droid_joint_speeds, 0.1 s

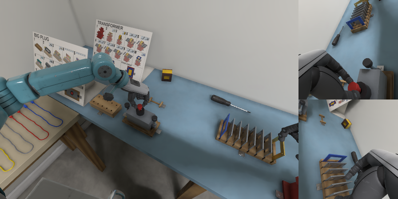R joints 25 95 -32 129 82 -42 9, 384 -334 193, 0 1 -100, 86 51 0, 25, tips 15 19 124, 15 74 125, 7 43 74. L joints 65 50 -69 107 77 -58 -8, 463 154 137, -2 1 -100, -50 86 2, 8, tips 15 -30 124, 15 -62 125, 7 -45 62. Torso joints 383. Base. Head 15 48. Camera 120 20 578, 65 17 -74, 26 -97 0

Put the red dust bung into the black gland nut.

[0.00, 0.00, 0.00, 0.00, 0.00, 0.00, 0.00, 0.74, 0.000, 0.000, 0.000, 0.000, 0.000, 0.000, 0.000, 0.000, 0.000, -0.05, 0.00, -0.01, -0.03, -0.02, 0.05, -0.04, 1.00, 0.000, 0.000, 0.000, 0.000, 0.000, 0.000, 0.000, 0.000, 0.000, 0.000, 0.000, 0.000, 0.00, 0.00, 0.00]
